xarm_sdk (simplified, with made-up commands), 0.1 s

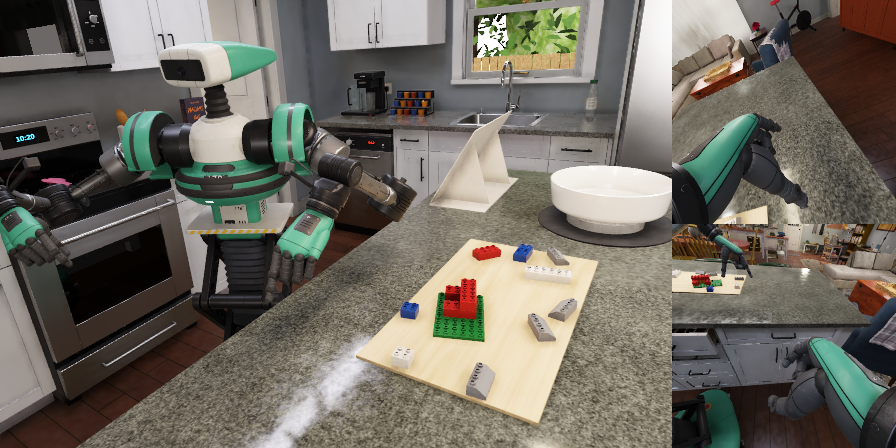R 423 -230 1085, -33 38 -87, 77 64 -1, 31, tips 15 15 124, 15 79 125, 7 44 74, -10 40 66, -21 39 60. L 508 275 1073, -8 -24 -97, -93 36 -1, 72, tips 15 12 123, 16 -106 124, 6 -43 75, -10 -40 67, -21 -39 59. Base. Camera 1230 483 1468, -92 -14 -36, -13 99 -7
right.set_servo_cartesian([423.1, -230.3, 1085.3, -179.0, -30.0, 129.0])
right.set_gripper_position(277)
right.move_thumb(15.2, 14.9, 124.3)
right.move_index(15.5, 78.6, 125.0)
right.move_middle(6.5, 43.8, 74.5)
right.move_ring(-9.7, 40.4, 66.3)
right.move_little(-21.4, 39.2, 59.6)
left.set_servo_cartesian([508.1, 275.3, 1073.1, -179.5, -14.7, -111.0])
left.set_gripper_position(636)
left.move_thumb(15.1, 12.3, 123.0)
left.move_index(15.5, -105.5, 123.8)
left.move_middle(5.9, -43.5, 74.8)
left.move_ring(-9.8, -39.6, 66.5)
left.move_little(-20.9, -38.5, 59.3)
base.move(0.0, 0.0, 0.0)

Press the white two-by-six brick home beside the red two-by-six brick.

right.set_servo_cartesian([422.2, -221.4, 1078.0, -179.0, -30.0, 131.5])
right.set_gripper_position(279)
right.move_thumb(15.6, 15.4, 124.3)
right.move_index(15.4, 78.7, 125.0)
right.move_middle(6.5, 43.8, 74.9)
right.move_ring(-9.7, 40.5, 66.7)
right.move_little(-21.1, 38.5, 59.6)
left.set_servo_cartesian([481.5, 324.0, 1068.5, -180.3, -10.8, -102.8])
left.move_thumb(15.0, 12.0, 123.1)
left.move_index(15.7, -105.7, 124.2)
left.move_middle(5.8, -43.5, 74.7)
left.move_ring(-9.8, -39.7, 66.3)
left.move_little(-21.5, -38.4, 59.8)
